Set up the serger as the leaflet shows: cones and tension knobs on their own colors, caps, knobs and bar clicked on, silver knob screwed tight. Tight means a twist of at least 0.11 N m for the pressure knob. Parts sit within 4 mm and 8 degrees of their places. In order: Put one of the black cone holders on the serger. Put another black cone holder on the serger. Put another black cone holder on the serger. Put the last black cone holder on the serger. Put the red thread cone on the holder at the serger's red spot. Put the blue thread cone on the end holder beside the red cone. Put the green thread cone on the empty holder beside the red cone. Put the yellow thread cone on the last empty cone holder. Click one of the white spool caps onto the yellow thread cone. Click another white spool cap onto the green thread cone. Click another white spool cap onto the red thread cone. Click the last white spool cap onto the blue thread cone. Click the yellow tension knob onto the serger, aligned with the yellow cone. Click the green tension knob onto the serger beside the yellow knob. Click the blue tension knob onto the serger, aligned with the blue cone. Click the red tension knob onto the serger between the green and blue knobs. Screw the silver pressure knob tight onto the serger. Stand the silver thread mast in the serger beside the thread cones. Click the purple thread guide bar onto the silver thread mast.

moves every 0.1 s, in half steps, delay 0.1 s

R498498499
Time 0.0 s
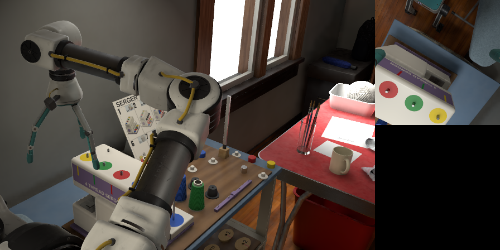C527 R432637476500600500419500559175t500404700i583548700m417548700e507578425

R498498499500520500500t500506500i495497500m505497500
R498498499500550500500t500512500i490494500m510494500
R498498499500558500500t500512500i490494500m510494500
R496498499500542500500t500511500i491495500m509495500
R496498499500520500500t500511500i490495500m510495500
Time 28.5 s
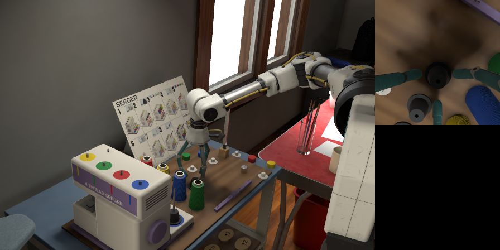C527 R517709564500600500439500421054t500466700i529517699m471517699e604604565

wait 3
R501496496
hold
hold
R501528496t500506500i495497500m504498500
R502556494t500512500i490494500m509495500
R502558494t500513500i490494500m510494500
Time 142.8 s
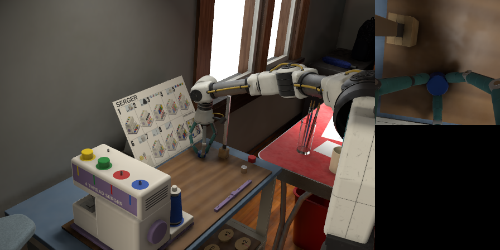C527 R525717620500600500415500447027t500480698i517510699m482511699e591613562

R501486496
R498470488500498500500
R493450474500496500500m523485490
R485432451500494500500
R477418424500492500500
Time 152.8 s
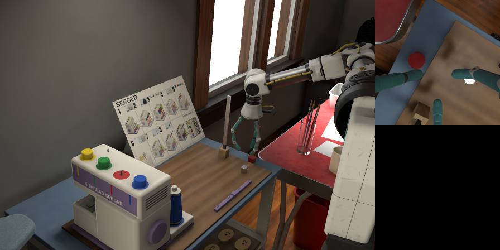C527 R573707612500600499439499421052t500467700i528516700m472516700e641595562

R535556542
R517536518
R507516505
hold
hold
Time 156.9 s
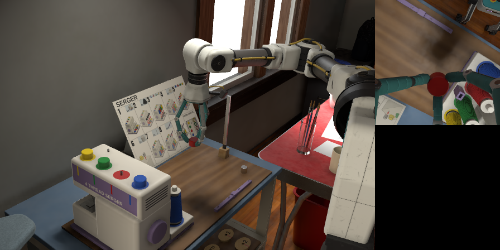C527 R510659539500600500439500420027t500481698i518510699m482511699e595594565

R411454395
R411458395
R410460392
R410464392e386484452
R411468390499500502500e392482448
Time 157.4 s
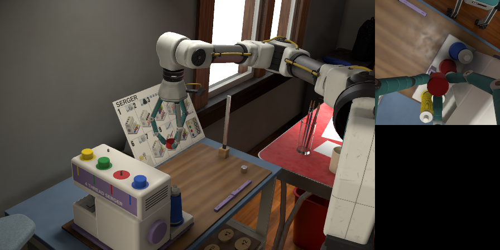C527 R492651518500600500439500420027t500480698i518511699m483511699e570592557

R410474392i477484490m523487491
R409482390
R408492392
R408502392499500502500
R421510403
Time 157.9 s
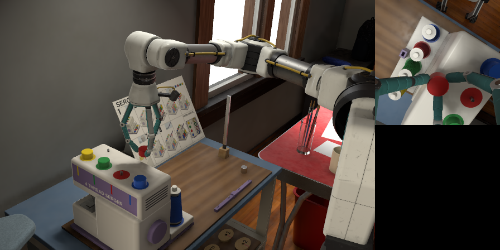C527 R473647497500600500439500420027t500480698i519510699m483511699e548590543

R439514426i475486490
R463510453
hold
R496500490
hold
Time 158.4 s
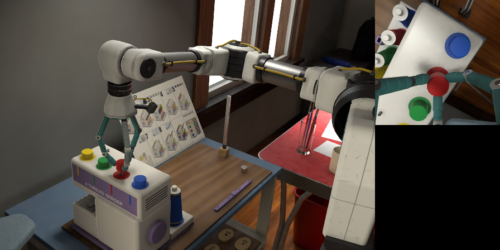C527 R463649485500600499439499421027t500481698i518510699m483511699e540591535

hold
R500498500t500527490i462479481m536479482
R500500500t500539482i448471468m549471470
R500506500t500540482i447470467m550470469
R501512498m551470469
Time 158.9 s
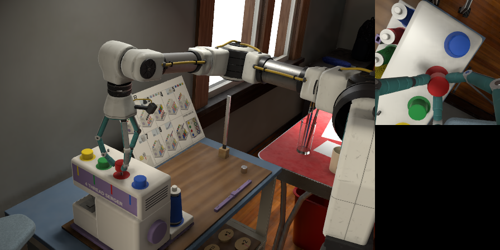C527 R463650485499600499439499421026t500482697i518511698m482510698e540591535

R501520498t500538483m552470468e498502499
R501524498e500510500
R501534498e500514500
R501542496
R501536496
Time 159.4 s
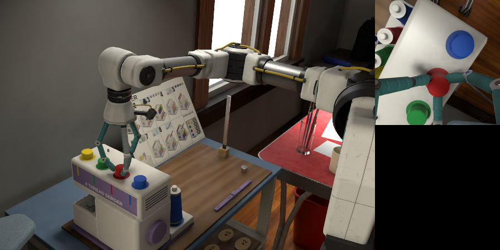C527 R463655486499600499439499421024t500483697i517510698m483509698e540593535

hold
R500506494t500537484i448472468m551473470
R500490494t500539482i450471470m550472470
R500486494
hold
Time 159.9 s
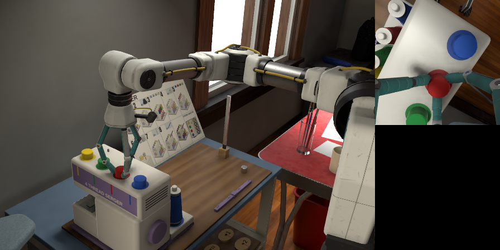C527 R463656486500600499439499421024t500483697i517510698m483509698e540593535

R502488494500500500500
hold
hold
R500492494t500521492i472484488m527485488
R500496494t500499500i500500501m500500501
R500494494i501500500m499500500
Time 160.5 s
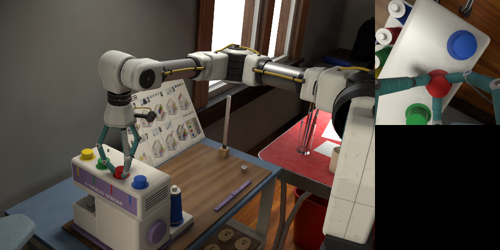C527 R463656486500600499439499421025t500482697i518510698m483509698e540593535

R502488494t500499500i501501500m499501500
R503470497t500500499i501501499m499501499
R509450504500498500500t500499499i501502499m499501499
R533442531500488500500t500491501i508505500m493505500
R562452560501478498500t500489502m492506501
